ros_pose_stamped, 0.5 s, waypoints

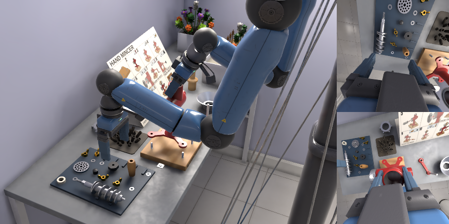R 403 4 258, 46 0 -89, 1 -100 1, 52. L 472 273 175, 0 0 -100, 0 -100 0, 94. Base. Camera -54 1015 901, 35 -75 -55, -90 -43 1
right_pose: {position: {x: 0.4030, y: 0.0040, z: 0.2579}, orientation: {x: 0.972, y: 0.005, z: 0.235, w: 0.003}}
right_gripper: {position: 0.0517}
left_pose: {position: {x: 0.4723, y: 0.2726, z: 0.1755}, orientation: {x: -1.000, y: 0.000, z: 0.001, w: 0.000}}
left_gripper: {position: 0.0940}
base: {forward: 0.0000, left: 0.0000, turn_left: 0.000}

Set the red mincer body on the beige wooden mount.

right_pose: {position: {x: 0.4004, y: 0.0087, z: 0.2484}, orientation: {x: 0.972, y: 0.012, z: 0.234, w: 0.001}}
right_gripper: {position: 0.0418}
left_pose: {position: {x: 0.4714, y: 0.2720, z: 0.1762}, orientation: {x: -1.000, y: 0.000, z: 0.000, w: 0.000}}
